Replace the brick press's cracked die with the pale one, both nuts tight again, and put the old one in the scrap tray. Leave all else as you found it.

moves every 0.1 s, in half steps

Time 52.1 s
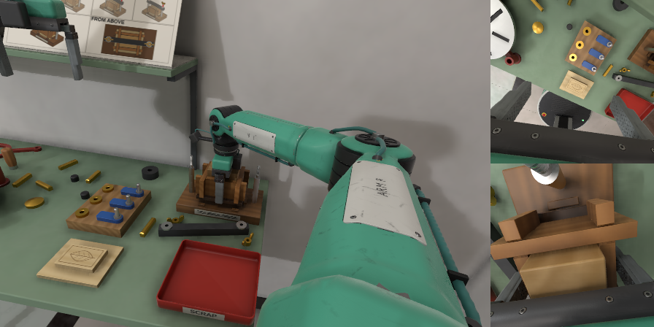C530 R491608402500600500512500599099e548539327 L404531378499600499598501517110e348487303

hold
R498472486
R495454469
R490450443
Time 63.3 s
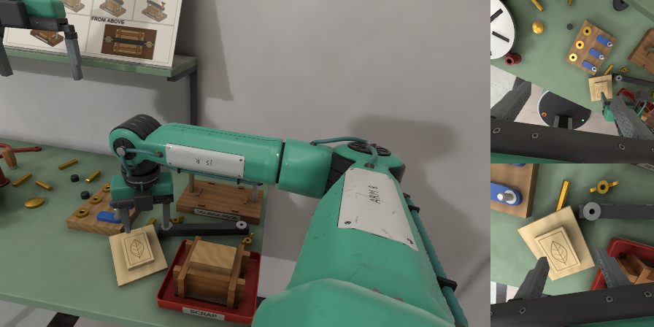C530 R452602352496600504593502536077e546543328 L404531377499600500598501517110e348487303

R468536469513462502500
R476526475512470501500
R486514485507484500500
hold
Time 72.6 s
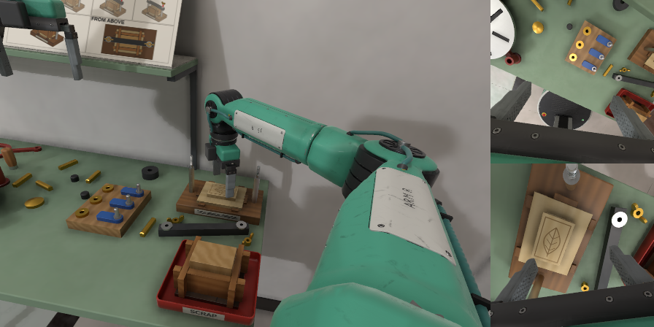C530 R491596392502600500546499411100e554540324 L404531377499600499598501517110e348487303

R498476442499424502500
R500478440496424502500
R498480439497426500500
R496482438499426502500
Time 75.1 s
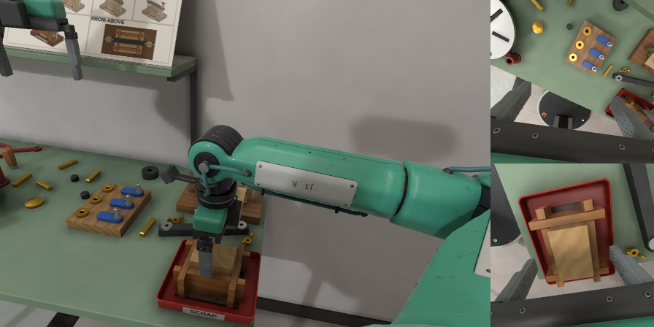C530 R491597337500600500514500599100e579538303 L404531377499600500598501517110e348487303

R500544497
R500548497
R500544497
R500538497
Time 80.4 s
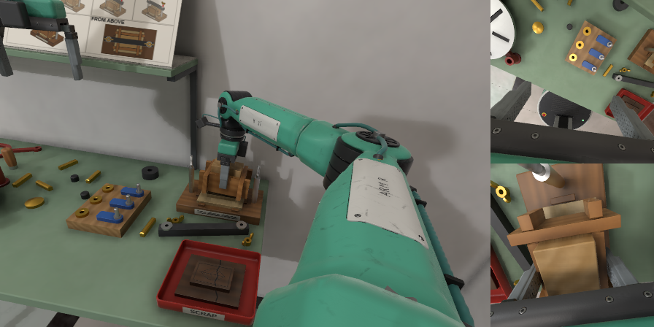C530 R492599403494600492514508599077e547539328 L404531377499600499598501517110e348487303

hold
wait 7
R498506499
R498514499
R497510498
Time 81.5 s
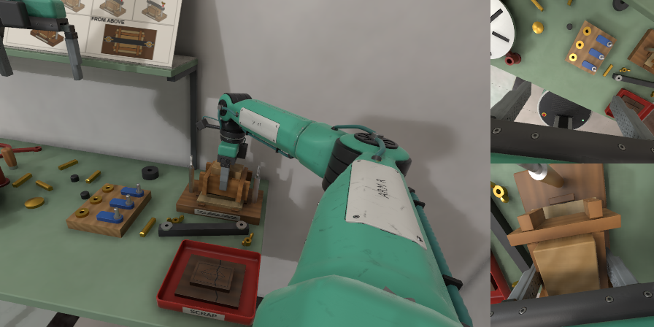C530 R492601404494600492514509599077e547540328 L404531377499600500598501517110e348487303

R494500495
R490496490
R487496488
R490498490505500496500
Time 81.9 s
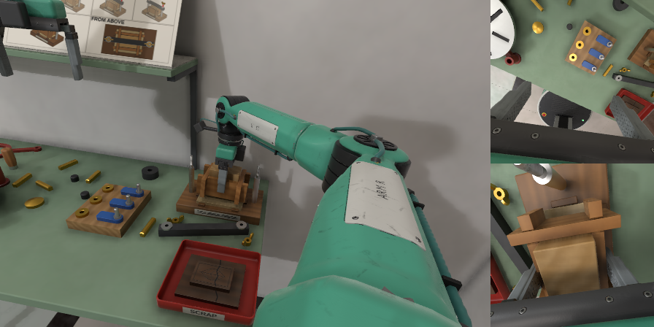C530 R491602403494600493513508599077e547540328 L404531377499600499598501517110e348487303

R493500492508500493500
R494500491508500493500
R496500492506500495500
R501502496
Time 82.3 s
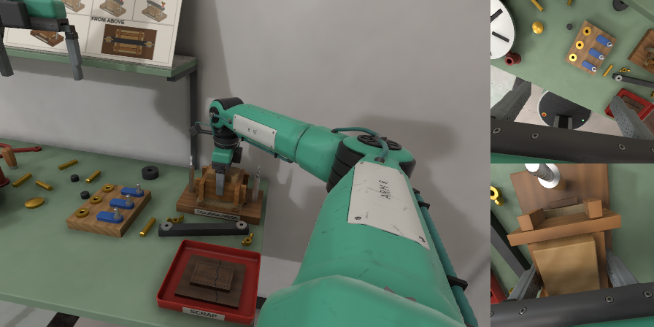C530 R490603402500600500513500599077e548540327 L404531378499600499598501517110e348487303

R502504497498502499500
R503506500
R501504498
R500500497
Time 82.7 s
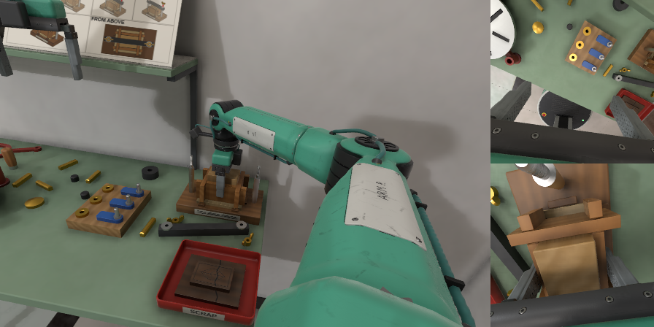C530 R491605402500600499514501599077e548541328 L404531377499600500598501517110e348487303

hold
hold
R500498497500500500500
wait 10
R500498497500500500519
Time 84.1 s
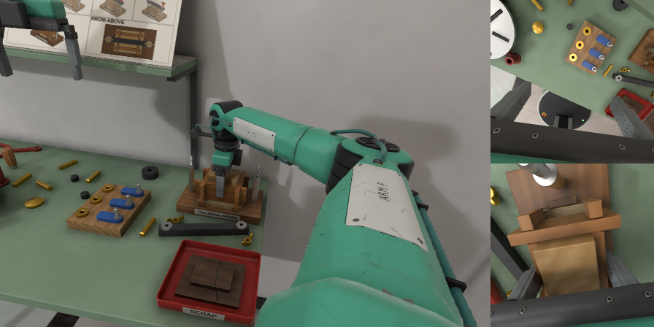C530 R491605402500600500513500599077e548541327 L404531377499600500598501517110e348487303

hold
hold
hold
hold
R497484498
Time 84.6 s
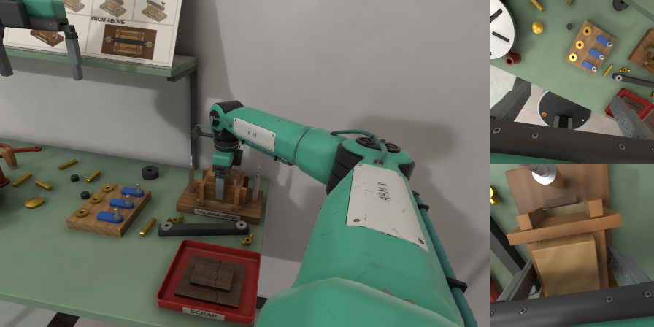C530 R491605402500600499513501599096e548541327 L404531377499600500598501517110e348487303

R498466499
R500448497
R498436496
R498434493
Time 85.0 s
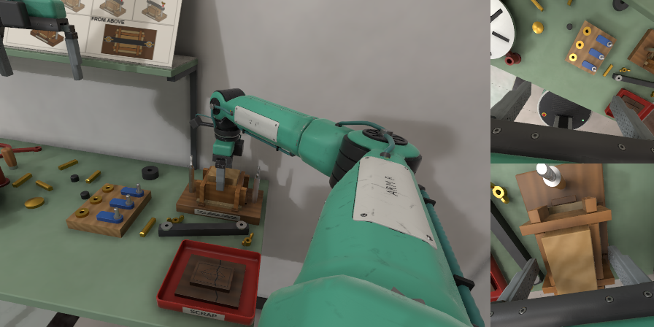C530 R491596402500600500513500599096e549537327 L404531377499600500598501517110e348487303

R494440488500496500500
R490452470500492500500
R482464447500490500460
R478478429500488500460
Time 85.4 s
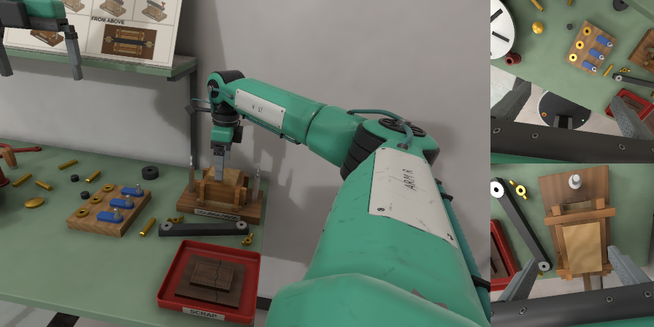C530 R489586396500600500509500600095e553533326 L404531377499600499598501517110e348487303

R476492422500488500460
R476512428498488499467
R480532440498488499500
R481556449500488500500
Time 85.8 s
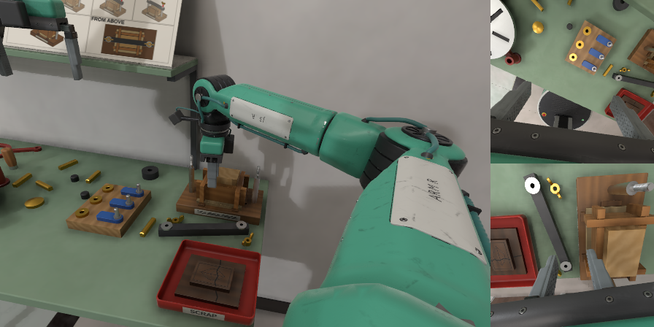C530 R485588382501600500499500600040e558534322 L404530377499600500598501517110e348487303

R483576452500486500500
R488582456499486502500
R491578466499486502500
R494566478500490500500e496522499
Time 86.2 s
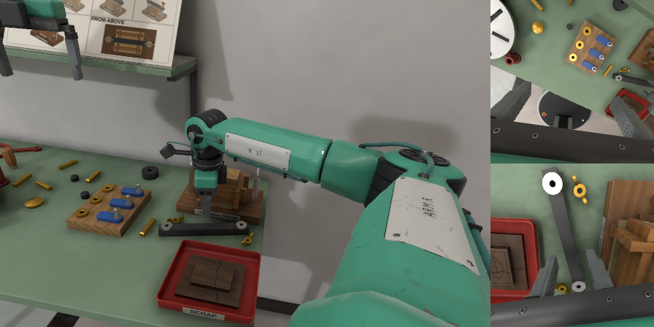C530 R482605373500600500489500599040e560542320 L404531377499600499598501517110e348487303

R494552488500494500500
R496530495
R500512497
hold
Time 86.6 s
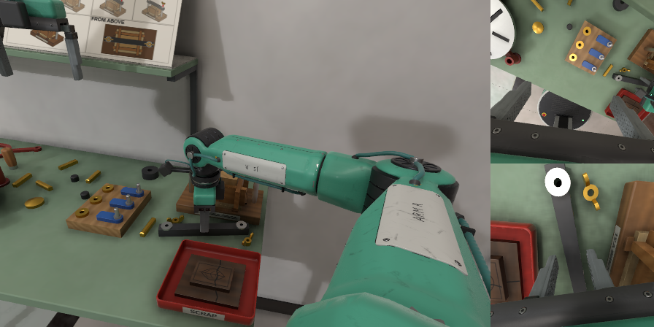C530 R482613372500600500487500599040e560544320 L404531377499600500598501517110e348487303

hold
R498500499
R497510498
R497522498
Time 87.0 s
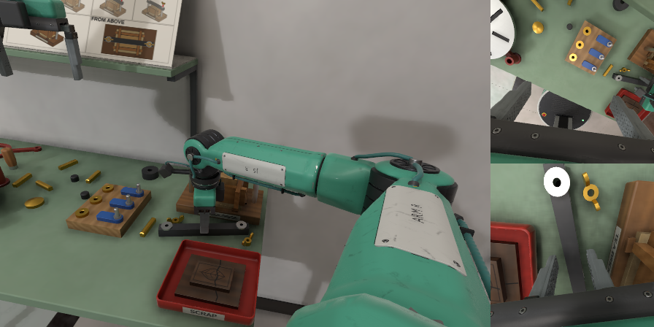C530 R482614372500600500487500599040e560544320 L404531377499600500598501517110e348487303

R500530497
R500532497
R500518497501498498500
hold
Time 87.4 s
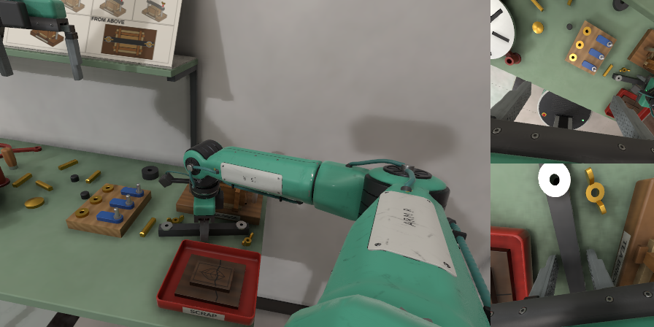C530 R482620372500600500486500599040e559547320 L404531377499600499598501517110e348487303

R498498499
R498498499500500500460
hold
hold
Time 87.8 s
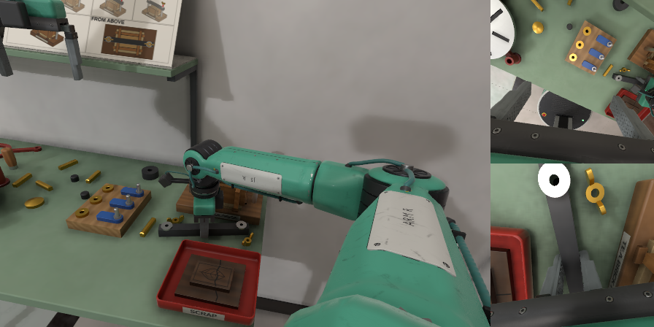C530 R482620372500600500486500599022e559547320 L404531377499600500598501517110e348487303

hold
R500496497
R500492497
R500486497
R498472499
R498462499
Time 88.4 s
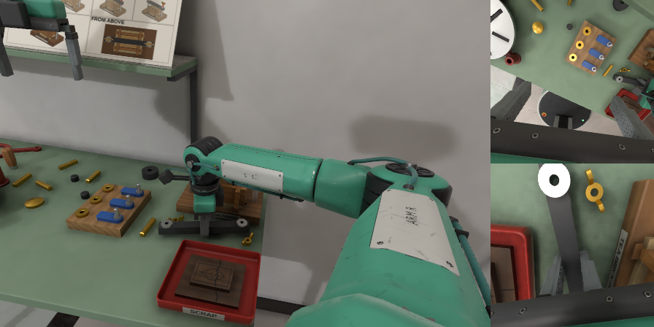C530 R482617372500600500486500599022e559546320 L404531377499600499598501517110e348487303

R498468499
hold
hold
hold
hold
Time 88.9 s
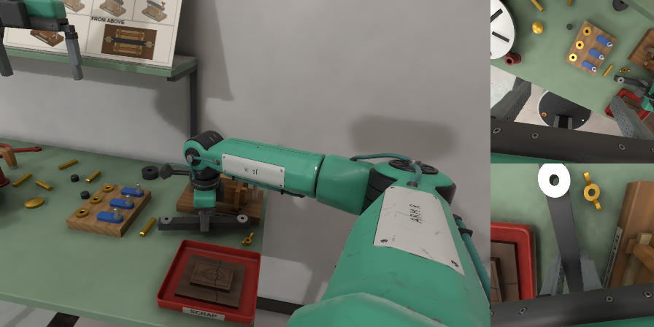C530 R482614372500600500486500599022e559545320 L404531377499600499598501517110e348487303

R499472502500504500500
R501448506500508500500
R504428518502510501500
R507420530500512500500
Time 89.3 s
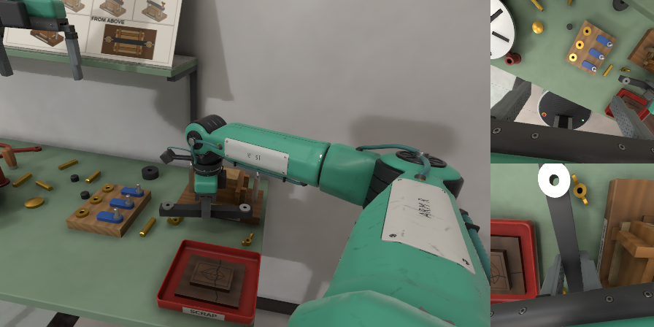C530 R483604375500600500492500600022e560542320 L404531377499600500598501517110e348487303

R510414540500514500500
R512418544500514500500
R514420548500514500500
R516422552501512498500
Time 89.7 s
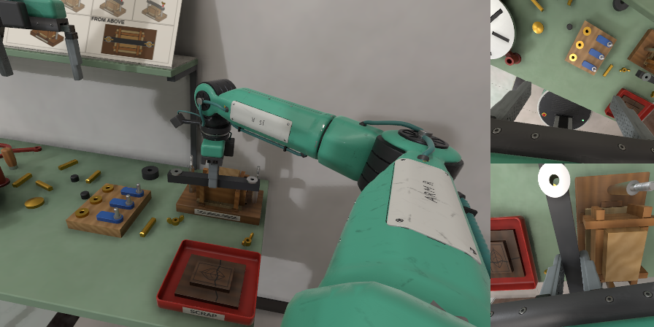C530 R486587385500600499502501600022e558535323 L404531377499600499598501517110e348487303

R517426558503512500500
R518436560502514501500
R518460560500512500500
R517484555501510498500
